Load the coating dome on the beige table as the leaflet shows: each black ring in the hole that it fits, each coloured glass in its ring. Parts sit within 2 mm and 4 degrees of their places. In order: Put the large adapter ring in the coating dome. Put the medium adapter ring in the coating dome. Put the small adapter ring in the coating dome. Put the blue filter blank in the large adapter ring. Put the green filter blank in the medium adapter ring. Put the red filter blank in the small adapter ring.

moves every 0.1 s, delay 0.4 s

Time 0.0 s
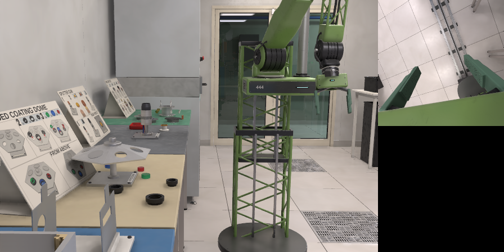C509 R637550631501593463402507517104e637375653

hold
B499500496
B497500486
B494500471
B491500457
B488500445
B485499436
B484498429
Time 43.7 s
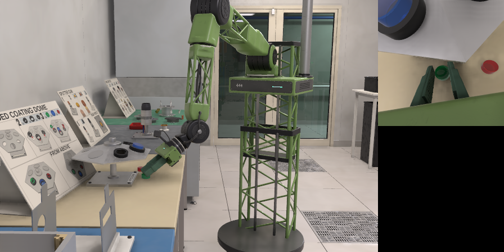C509 R457600595424558469462500593030e519453643

R528473491503497501500
R516464487504497501500
R500456483505498502500
R485456478507499502500
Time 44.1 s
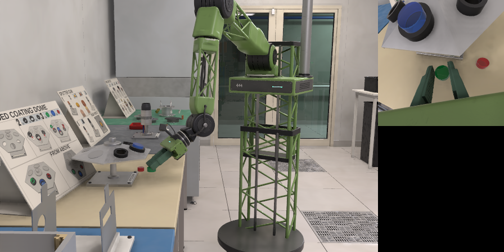C509 R463593596425558468461500592030e524445643

R477462474509499502500
R470471471509499502500
R466479469509499502500
R463487467508499503500
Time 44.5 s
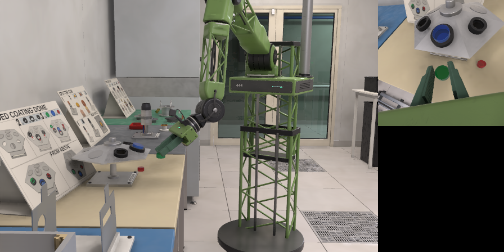C509 R470578590425558468458494590030e532432644

R463492468507498505500
R465498473505497506500
R470504481504496506500
R480511490502497504500
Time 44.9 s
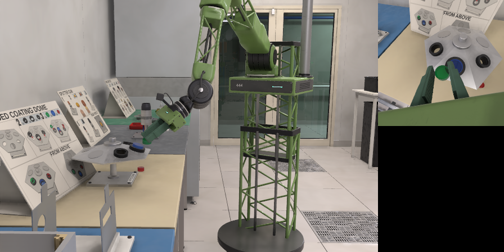C509 R458565579423559475457481588030e530428647

R491515499
R497511502500499501500
hold
hold
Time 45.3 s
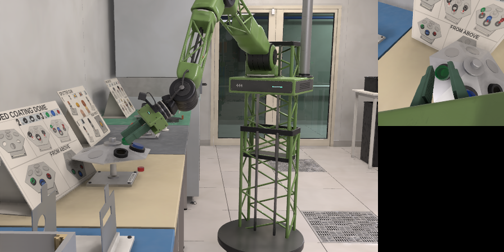C509 R443564567420556478456470585030e525437645

hold
hold
R500504501
R499507502
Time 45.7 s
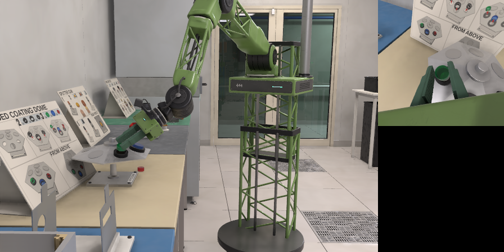C509 R441568567420555477455469584030e523442645

R498508502
R499505502
R500504502
R499503501
R499502500
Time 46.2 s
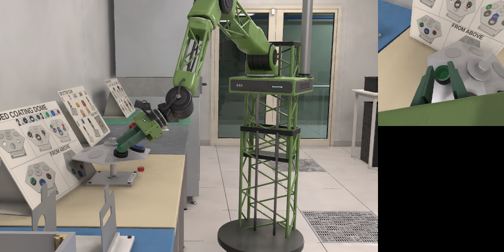C509 R440570567420555477455469584030e522443644

hold
hold
R500500500500500500512
R500499500
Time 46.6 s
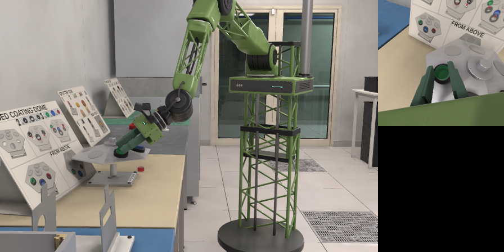C509 R440572568420555477455469584030e522444644

hold
hold
hold
hold
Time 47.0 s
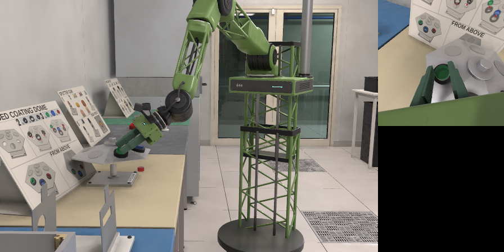C509 R440572568420555477455469584035e522444644

hold
R504490500
R508481502499501499500
R510479514498505497500
R510487529498507495500
R512492540496507496500
R516496547495506497500
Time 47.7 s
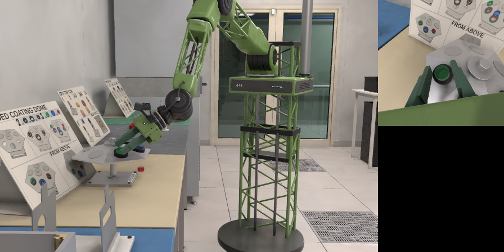C509 R440570568420555477455469584042e522443644

R518501548494505498500
R518505547494504498500
R519510547494503498500
R519513547494502498500
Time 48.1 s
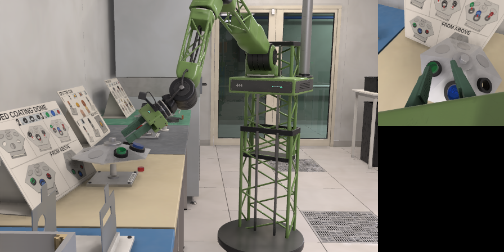C509 R445564579421558481460475588042e524431648

R517518545494502498500
R515524542494503498500
R513533536495503499500
R508538528496503499500
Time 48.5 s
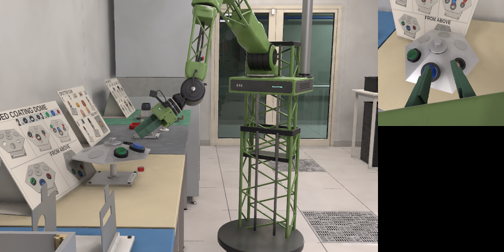C509 R453565598421558479464484592042e524422652

R499537516496504499500
R490533506496504499500
R487526499497502500500
R487519496498501500500
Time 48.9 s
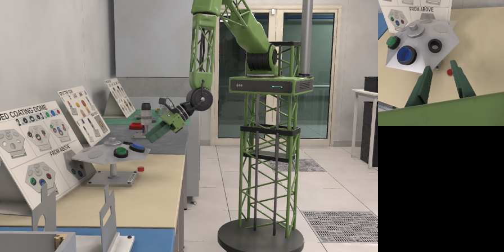C509 R460575616422558477467494594042e521425652

R493510497
R498504499
hold
hold
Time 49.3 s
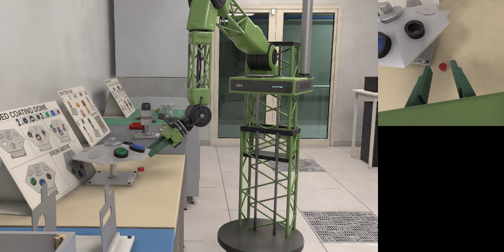C509 R457589620421557477471499596042e516438650

hold
R494507498
R489514497
R487518497
R489515497
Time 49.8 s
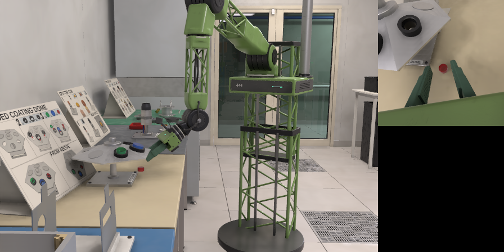C509 R456592619421557477472500596042e514441649

R492512498
R495509498
R497503499
hold
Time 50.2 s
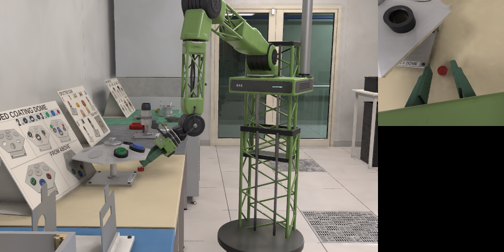C509 R451597618421557477472500596042e511446649

R500500500
hold
hold
hold
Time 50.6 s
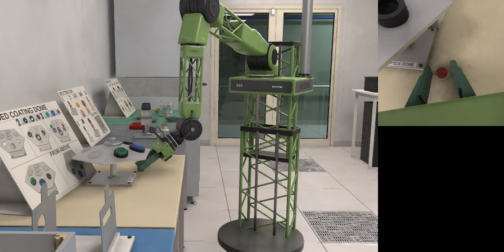C509 R449600617421557477472500596042e509450649

R500500500500500500460
R500500500500500500460
R500500500500500500461
hold
hold
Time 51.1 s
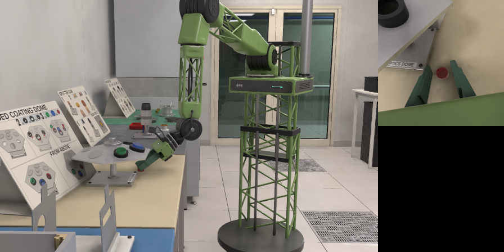C509 R449600617421557477472500596042e509450649

hold
hold
hold
R504494501
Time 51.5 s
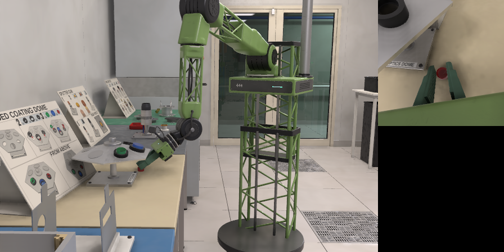C509 R449600617421557477472500596023e509450649

R508487503
R512479504
R513474506499500500500
R509465506496500502500
R502457505494501504500
